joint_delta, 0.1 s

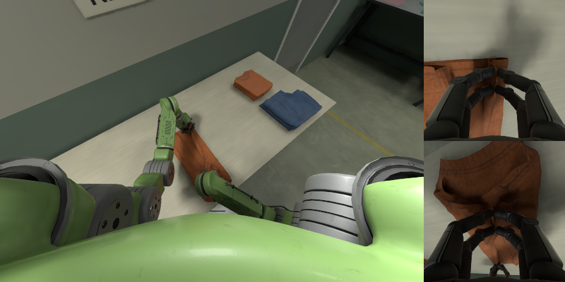R joints -64 -19 4 126 120 128 83, 256 16 45, 29 2 -96, -36 93 -9, 0, tips 18 -10 144, 18 6 142, -18 8 143, -18 -7 143. L joints 0 10 22 69 154 113 -92, 570 145 31, 14 -20 -97, 54 -80 24, 0, tips 18 9 144, 18 -7 143, -18 -8 143, -18 8 143. Torso joints 757. Base. Head 0 63. Camera 96 0 783, 45 0 -89, 0 -100 0

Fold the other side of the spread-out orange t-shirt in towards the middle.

R498501499498502498504500t501526484i500468478m500465476r500535476 L501499500501500500500500t500474485i500534477m500536475r500464475 B500500500
